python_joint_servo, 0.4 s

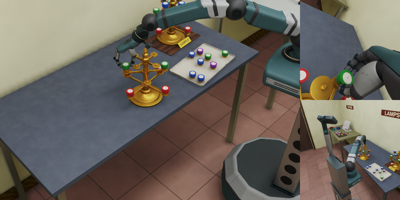R joints -36 62 45 36 0, 684 468 206, 0 0 -100, 81 58 0, 30, tips 16 25 124, 24 70 125, 7 70 125. Torso joints 630. Base. Camera -246 1562 1240, 44 -61 -66, -81 -59 0
arm.servo_j([-0.624, 1.081, 0.782, 0.637, 0.002])
arm.gripper.move(0.030)
arm.move_thumb(0.016, 0.025, 0.124)
arm.move_index(0.024, 0.070, 0.125)
arm.move_middle(0.007, 0.070, 0.125)
torso.move(0.630)
base.move(0.000, 0.000, 0.000)

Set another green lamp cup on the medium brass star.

arm.servo_j([-0.624, 1.100, 0.782, 0.618, 0.002])
arm.gripper.move(0.015)
arm.move_thumb(0.018, 0.042, 0.119)
arm.move_index(0.023, 0.060, 0.123)
arm.move_middle(0.006, 0.061, 0.122)
